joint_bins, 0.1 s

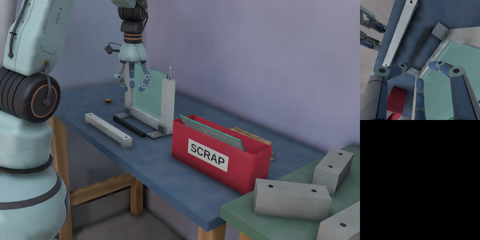R joints -39 6 113 -9 53 29, 313 252 150, 0 0 -100, 97 26 0, 42, tips 0 -29 146, 25 15 146, -25 15 146. Torso joints 146. Base. Camera -85 -907 512, 42 83 -36, 90 -43 5

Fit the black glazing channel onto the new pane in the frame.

129 134 135 126 115 131 75 128 128 128 128 128 128 128 128 128 128 128 128 128
